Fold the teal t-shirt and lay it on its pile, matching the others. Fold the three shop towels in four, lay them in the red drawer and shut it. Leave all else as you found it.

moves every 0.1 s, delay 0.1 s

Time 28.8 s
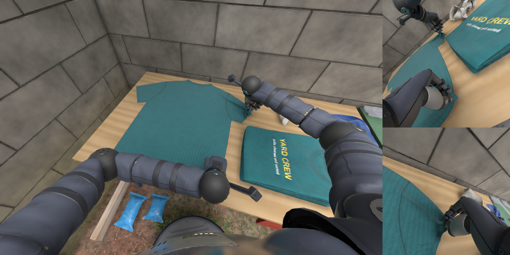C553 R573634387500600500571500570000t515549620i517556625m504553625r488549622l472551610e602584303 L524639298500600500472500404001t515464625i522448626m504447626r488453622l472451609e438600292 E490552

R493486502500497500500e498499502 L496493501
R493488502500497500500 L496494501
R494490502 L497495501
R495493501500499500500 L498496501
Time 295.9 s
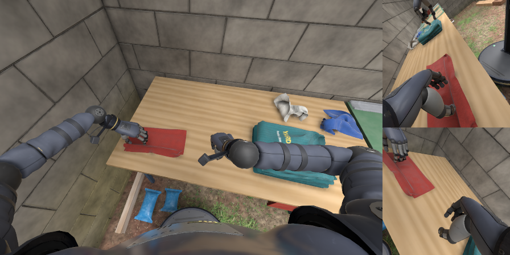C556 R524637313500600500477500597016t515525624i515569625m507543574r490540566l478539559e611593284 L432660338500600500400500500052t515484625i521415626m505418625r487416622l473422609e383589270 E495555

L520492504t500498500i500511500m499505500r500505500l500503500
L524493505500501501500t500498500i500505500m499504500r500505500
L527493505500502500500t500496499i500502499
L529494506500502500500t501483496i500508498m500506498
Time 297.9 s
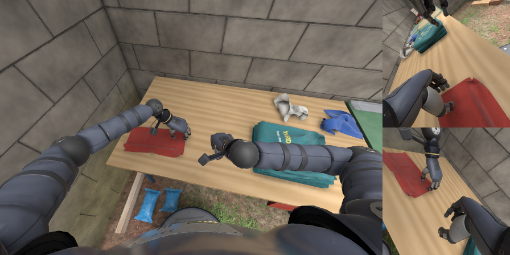C556 R524637313500600500477500597016t515525624i515569625m507543574r490540566l478539559e611593284 L485664346495600500401495509036t515479624i521428626m504427625r487427622l473425610e414596293 E495555

L507505500
L503502500
hold
hold
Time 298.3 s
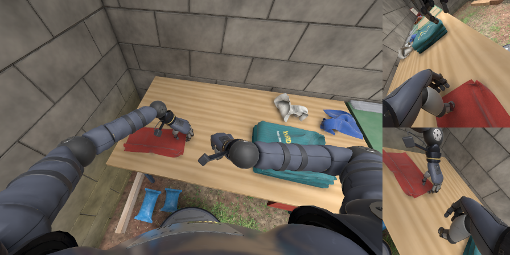C556 R524637313500600500477500597016t515525624i515569625m507543574r490540566l478539559e611593284 L488666346495600501401495509036t515479624i521428626m504427625r487427622l473425610e417597293 E495555

hold
L499502500
L499504499
L499507498
L498509498
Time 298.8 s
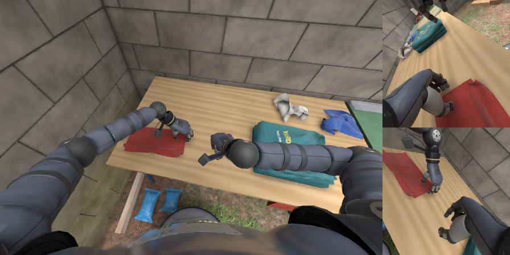C556 R524637313500600500477500597016t515525624i515569625m507543574r490540566l478539559e611593284 L488667346495600501401495509036t515479624i521428626m504427625r487427622l473425610e417597293 E495555

L498508498
L499507498
L499506498
L499504499
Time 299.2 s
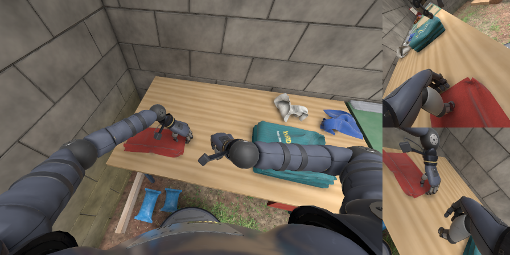C556 R524637313500600500477500597016t515525624i515569625m507543574r490540566l478539559e611593284 L487671345495600501401495509036t515479624i521428626m504427625r487427622l473425610e418599292 E495555

hold
hold
Lt500495500i500506500m500505500r500506500l500504500
L498502500
L496502500t500495500i500507500m500505500r500506500l500504500
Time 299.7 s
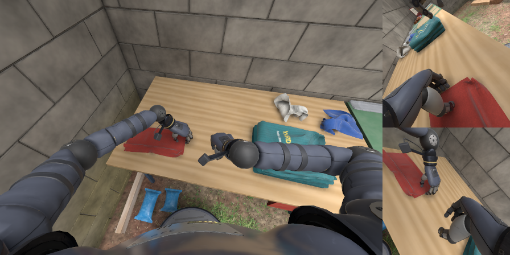C556 R524637313500600500477500597016t515525624i515569625m507543574r490540566l478539559e611593284 L487671345496600501400496509031t515476624i521430626m504430625r487430622l472427610e418599292 E495555

L495502500t500496500i500507500m500505500r500506499l500505500
L495502500t500496500i500507500m500505500r500506500l500505500
L495502500t500496500i500508499m500505500r500506500l500505500
L494502500t500496500i500508499m500505500r500505500l500506500
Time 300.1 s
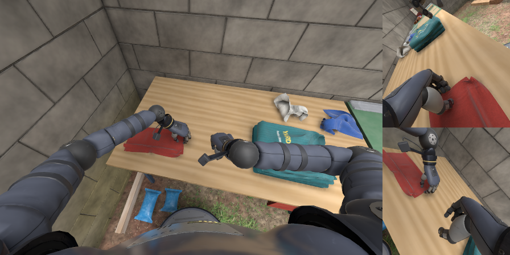C555 R524637313500600500477500597016t515525624i515569625m507543574r490540566l478539559e611593284 L486671345496600501400496509019t515471624i521437626m504436625r487437622l472433610e417599292 E495555

L495501500t500496500i500507500m500505500r500506500l500506500
L496501501t500496500i500505500m500506500r500506500l500506500
L496501501t500495500i500507500m500506500r500506500l500506500
L495501500500500501500t500495500i500508499m500506500r500506500l500506500
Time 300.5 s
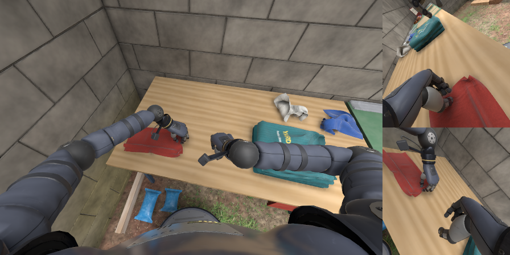C555 R524637313500600500477500597016t515525624i515569625m507543574r490540566l478539559e611593284 L484671345496600501401496509009t515467625i521443626m504442626r487445622l472440610e416599291 E495555

L495501500t500494500i500509498m500506500r500506500l501506500
L495502501t500493499i500507498m500507499r500506500l501506500
L495503501t500498499i500505498m500507499l500506499
Lt501490497i499509497m501504498
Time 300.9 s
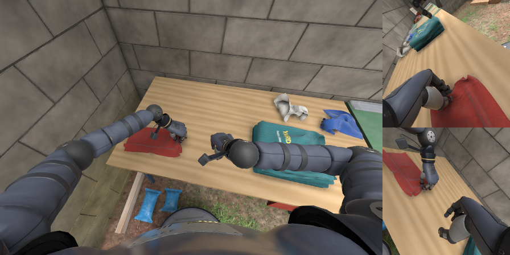C555 R524637313500600500477500597016t515525624i515569625m507543574r490540566l478539559e611593284 L483670346495600501401495509003t515465625i522446627m503447627r487452622l473448610e416599291 E495555

Lt502478492i498515494m501506496
Lt504467485i497520491m501509494
Lt505465483i497522490
Lt505466484
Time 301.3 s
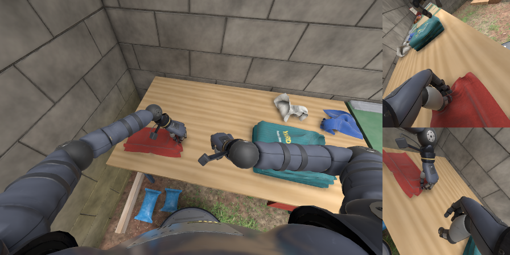C555 R524637313500600500477500597016t515525624i515569625m507543574r490540566l478539559e611593284 L483670346495600501401495509000t515463624i522448626m503448626r487453622l472451609e415599291 E495555

hold
Lm502510495
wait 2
L497501500
L496498500500500500500
L495494501500500499500
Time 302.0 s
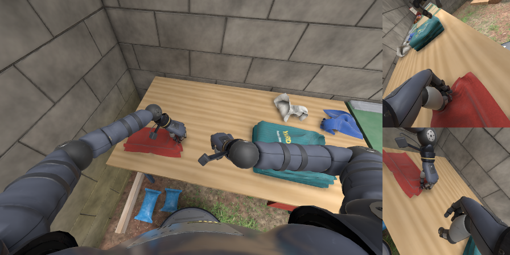C555 R524637313500600500477500597016t515525624i515569625m507543574r490540566l478539559e611593284 L482670346495600501401495509000t515462624i522448626m503448626r487453622l472451609e415599291 E495555

L495490501m502511494
L495488501500500498500
L494488501
L495489501499500499500
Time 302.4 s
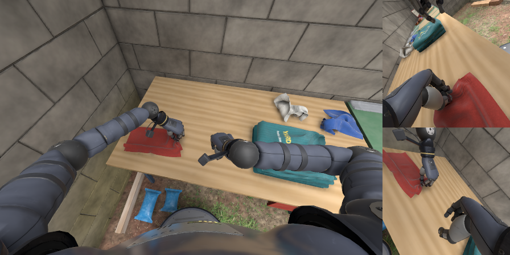C556 R524637313500600500477500597016t515525624i515569625m507543574r490540566l478539559e611593284 L480666346497600501400497509000t515462624i522448626m503448626r487453622l472451609e412598290 E495555

L496489501499500498500
L495490501
L495492500500500499500e492494500
L497493500
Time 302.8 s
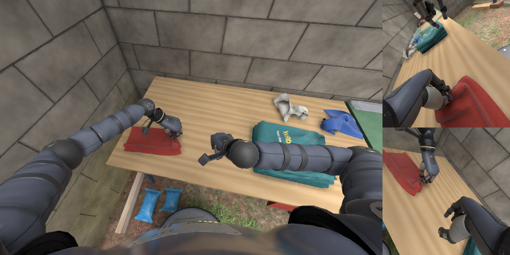C556 R524637313500600500477500597016t515525624i515569625m507543574r490540566l478539559e611593284 L478661346499600500400499509000t515462624i522448626m503448626r487453622l472451609e410596290 E495555

L498495501
hold
hold
hold
L497497500500499499500
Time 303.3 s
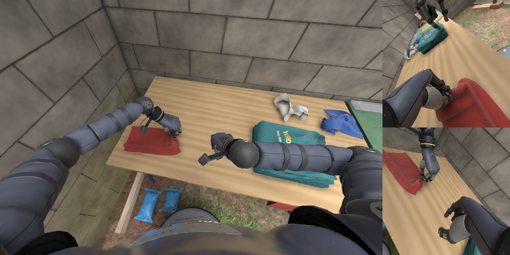C556 R524637313500600500477500597016t515525624i515569625m507543574r490540566l478539559e611593284 L477659347500600500400500509000t515462624i522448626m503448626r487453622l472451609e408594290 E495555

L494493500
L491489500500500498500
L489486501500501497500
L487486501500500497500
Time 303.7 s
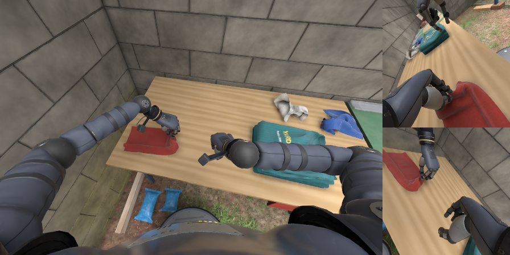C556 R524637313500600500477500597016t515525624i515569625m507543574r490540566l478539559e611593284 L475657347502600500400502508000t515462624i522448626m503448626r487453622l472451609e405594289 E495555

L487486501
L486488501499500498500
L486488501499500497500
L485489501
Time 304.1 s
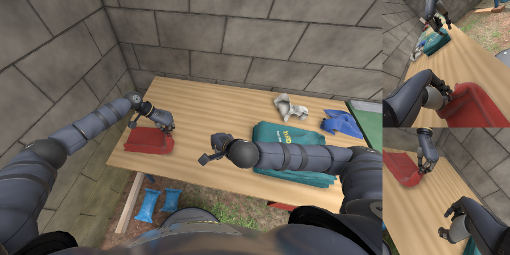C556 R524637313500600500477500597016t515525624i515569625m507543574r490540566l478539559e611593284 L469651347505600500401505508000t515462624i522448626m503448626r487453622l472451609e401592288 E495555

L486490501500500497500
L485490501500500496500
L484491501499500495500
L483492501499500495500
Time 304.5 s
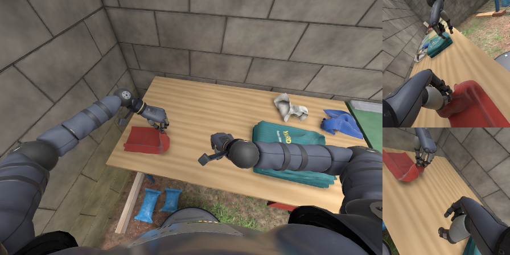C556 R524637313500600500477500597016t515525624i515569625m507543574r490540566l478539559e611593284 L463646348510599499401510508000t515462624i522448626m503448626r487453622l472451609e397590285 E495555

L482493501499500495500
L482493501500500494500
L482493501500500494500
L484495502499500495500
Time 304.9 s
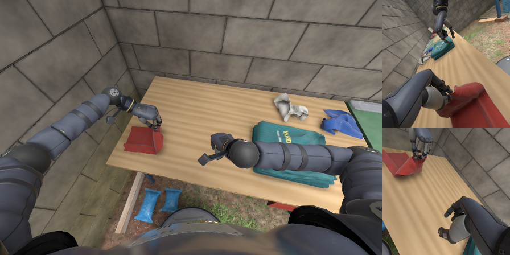C556 R524637313500600500477500597016t515525624i515569625m507543574r490540566l478539559e611593284 L455642348518598499402519508000t515462624i522448626m503448626r487453622l472451609e393590282 E495555

L486496501499500496500
L489497501500500497500e496496499
L492498500500500498500
hold
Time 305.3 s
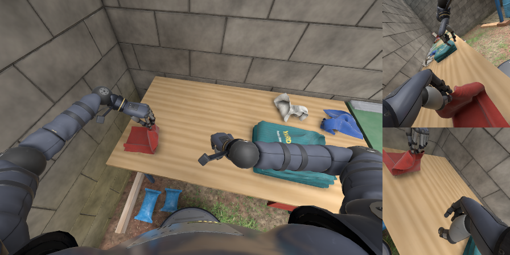C556 R524637313500600500477500597016t515525624i515569625m507543574r490540566l478539559e611593284 L449641348525597498404525508000t515462624i522448626m503448626r487453622l472451609e392590281 E495555

hold
hold
hold
hold
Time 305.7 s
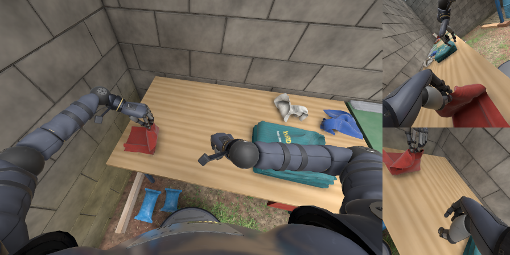C556 R524637313500600500477500597016t515525624i515569625m507543574r490540566l478539559e611593284 L449640348526597498404526508000t515462624i522448626m503448626r487453622l472451609e391589281 E495555

L496502501
L492503501500500501500
L489505501500500502500
L486507501500500502500
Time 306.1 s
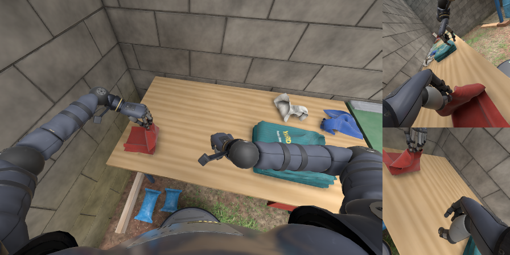C556 R524637313500600500477500597016t515525624i515569625m507543574r490540566l478539559e611593284 L446641349525597498403525508000t515462624i522448626m503448626r487453622l472451609e391589281 E495555

L485509501500500502500
L485509501500500503500
L485509501501501503500
L485510501501500503500
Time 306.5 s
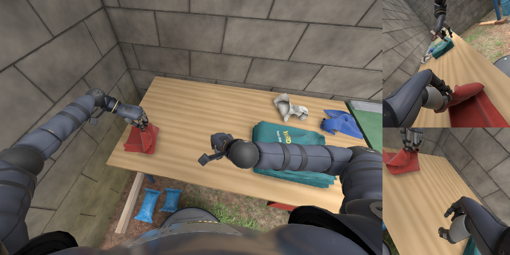C556 R524637313500600500477500597016t515525624i515569625m507543574r490540566l478539559e611593284 L440645349521598498403521508000t515462624i522448626m503448626r487453622l472451609e391589281 E495555

L486510501500500503500
L487510501500500503500
L488510502500500504500
L488512501500500505500
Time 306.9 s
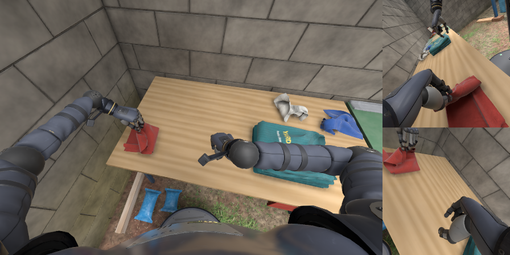C556 R524637313500600500477500597016t515525624i515569625m507543574r490540566l478539559e611593284 L433650350517599499402517508000t515462624i522448626m503448626r487453622l472451609e391589281 E495555

L489512501501500505500
L489512501501500506500
L489513501501500506500
L489513501501500506500
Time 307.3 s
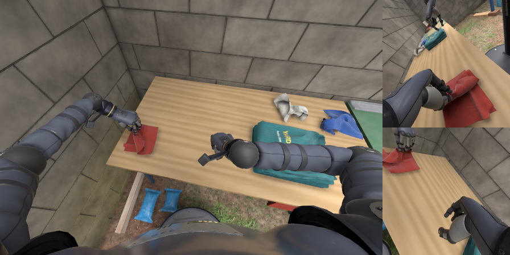C556 R524637313500600500477500597016t515525624i515569625m507543574r490540566l478539559e611593284 L428655350508600499401508508000t515462624i522448626m503448626r487453622l472451609e392590282 E495555

L490512501500500505500
L492510501500500504500
L495508500500500503500
L497506500501500502500
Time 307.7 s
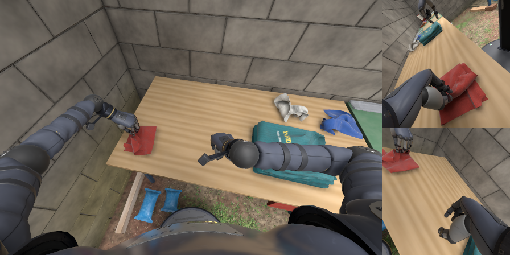C556 R524637313500600500477500597016t515525624i515569625m507543574r490540566l478539559e611593284 L424661351502600500400502508000t515462624i522448626m503448626r487453622l472451609e393590283 E495555

L498503500
L499500500500500501500
hold
hold
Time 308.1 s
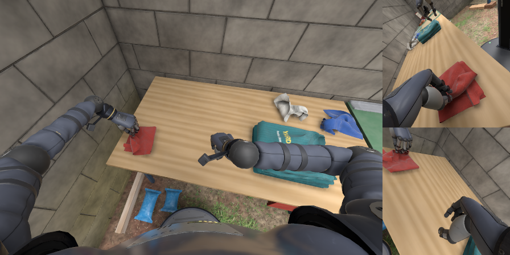C556 R524637313500600500477500597016t515525624i515569625m507543574r490540566l478539559e611593284 L423662351500600500400500508000t515462624i522448626m503448626r487453622l472451609e393590283 E495555

R497501501500499500500 L503499500
R494501502501498500500 L506498499
R491502504502496501500 L509497499
R488503504503495501500 L510496499500499500500e497497500
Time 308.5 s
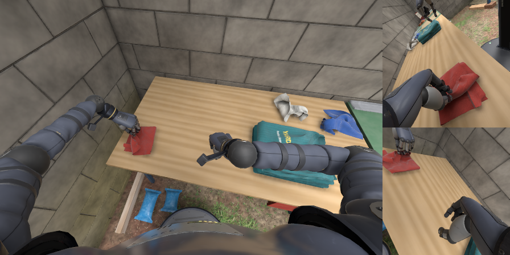C556 R522637314500600501475499597016t515525624i515569625m507543574r490540566l478539559e610594284 L425661351500600500400500508000t515462624i522448626m503448626r487453622l472451609e393590282 E495555

R487503505503495501500 L511496499
R487503505502495501500 L510497499
R487503505502495501500 L509498499500499500500
R487504505503495501500 L509498500
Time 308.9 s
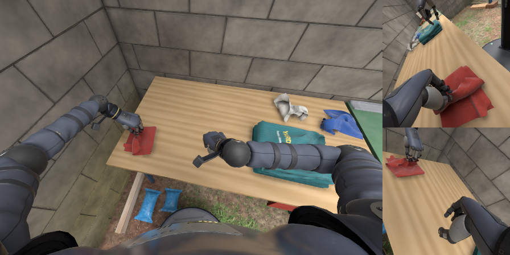C556 R516639316498600505467495594016t515525624i515569625m507543574r490540566l478539559e607596286 L429660350500600500400500507000t515462624i522448626m503448626r487453622l472451609e393590282 E495555

R487504505503494501500 L508498500
R487504504503494501500 L507498499500499499500
R488503505503495501500 L505498499
R487503505503495501500 L504499499500499500500
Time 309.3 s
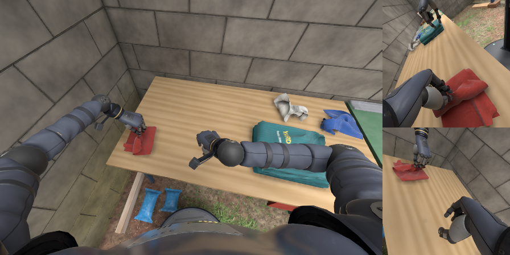C556 R511640319496600509460490591016t515525624i515569625m507543574r490540566l478539559e604598287 L432659350500600500400500506000t515462624i522448626m503448626r487453622l472451609e393590282 E495555

R487503505503495502500 L503500500
R488504505502495502500 L502500500
R488504505502494501500e494500506
R487503505502494501500e494499507 L500500500
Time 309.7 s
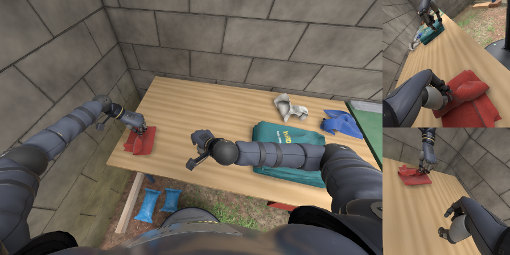C556 R505642321493599512453486587016t515525624i515569625m507543574r490540566l478539560e602599289 L434659350500600500400500505000t515462624i522448626m503448626r487453622l472451609e393590282 E495555

R487504505502495501500 L499501500
R487504505501495502500 L499502500
R488504505501494502500 L500503500
R488504505502494501500 L500503500
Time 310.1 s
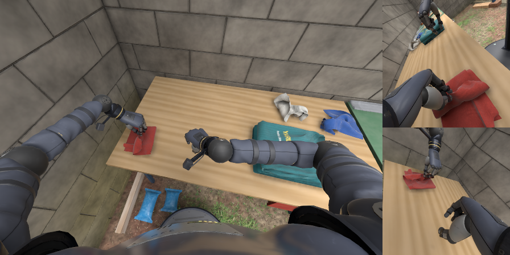C556 R499644323490599514446483582016t515525624i515569625m507543574r490540566l478539559e599599291 L434659350500600500400500505000t515462624i522448626m503448626r487453622l472451609e393590282 E495555

R488504505502495501500 L499503500
R487504506502495502500 L498504500500501500500
R487504505501494502500 L497504500
R488504505501494501500 L497505500
